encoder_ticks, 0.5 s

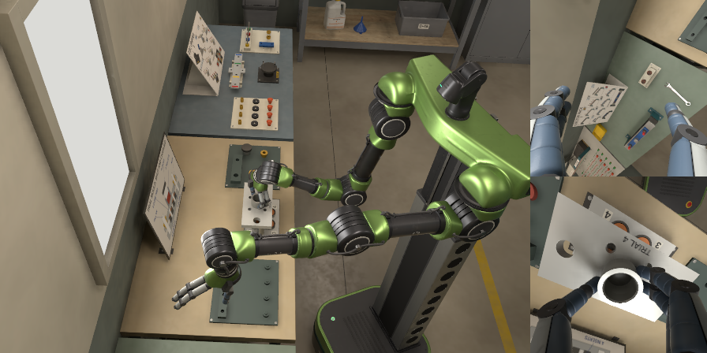R joints 16 4 112 -35 -94 -127, 475 -401 1001, 1 0 -100, -20 98 0, 45, tips 0 -30 145, 12 31 147, -12 32 147. L joints -4 93 12 3 -115 4, 846 158 1352, 49 -3 -87, -87 -1 -49, 126, tips 0 75 145, 12 -74 147, -12 -74 147. Torso joints 737. Base. Camera 972 828 2561, -27 -63 -73, -93 35 4
2232,2098,3321,1650,982,607,45,0,-30,145,12,31,147,-12,32,147,2000,3101,2186,2081,742,2098,126,0,75,145,12,-74,147,-12,-74,147,737,0,0,2048

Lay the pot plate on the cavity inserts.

2229,2063,3353,1650,978,612,30,0,-6,137,12,11,141,-12,11,142,2001,3099,2190,2081,739,2098,126,0,75,145,12,-74,147,-12,-74,147,737,0,0,2048
